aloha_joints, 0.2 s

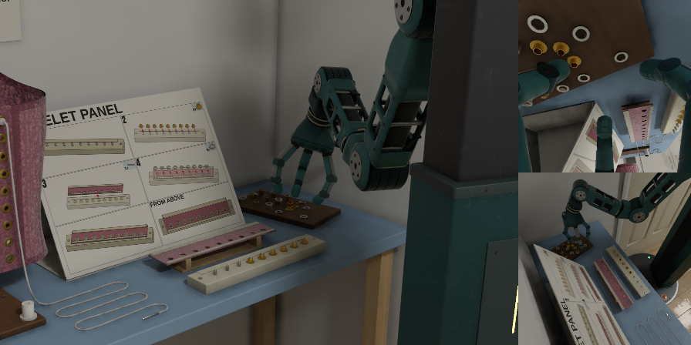R joints 6 23 96 5 -91 -156, 518 11 811, -14 34 -93, -90 35 27, 76, tips 0 -46 153, 40 23 152, -40 23 152. Torso joints 617. Base. Camera -1028 729 1391, 88 -36 -30, -37 -93 3
[0.106, 0.394, 1.678, 0.089, -1.589, -2.725, 0.51, 0.000, -0.046, 0.153, 0.040, 0.023, 0.152, -0.040, 0.023, 0.152, 0.617, 0.000, 0.000, 0.000]

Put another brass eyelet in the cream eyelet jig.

[0.094, 0.395, 1.682, 0.073, -1.584, -2.731, 0.47, 0.000, -0.040, 0.148, 0.035, 0.020, 0.147, -0.035, 0.020, 0.147, 0.617, 0.000, 0.000, 0.000]
